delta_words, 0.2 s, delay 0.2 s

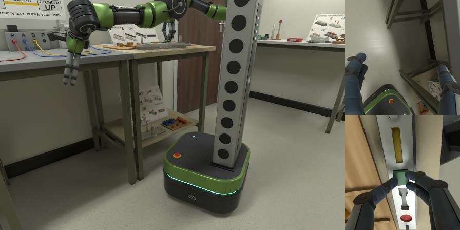R -29 59 1390, -3 100 3, 62 4 -78, 13, tips 0 -17 146, 12 13 147, -12 13 147. L -382 152 781, -42 90 15, -35 -31 88, 126, tips 0 75 145, 12 -74 147, -12 -74 147. Base. Camera 974, 0 39 92, 100 -1 0

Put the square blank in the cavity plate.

R left 1 down 7 tipnear 1 tipright 1 close 13t500513495i500490496m500491496 L right 0 tipaway 0 B500500500
